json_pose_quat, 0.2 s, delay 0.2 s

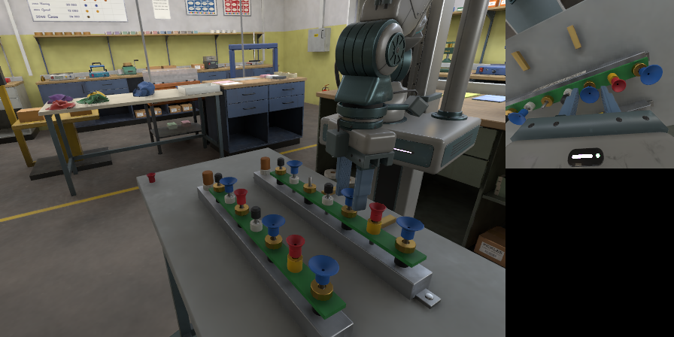R 506 196 95, 1 0 -100, 45 89 0, 42. Base. Camera 887 412 326, -58 -72 -40, -77 64 -4
{"arm": {"position": [0.506, 0.196, 0.095], "rotation": [0.006, 0.229, 0.973, -0.001], "gripper": 0.042}, "base": [0.000, 0.000, 0.000]}

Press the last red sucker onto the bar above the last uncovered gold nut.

{"arm": {"position": [0.508, 0.189, 0.114]}}
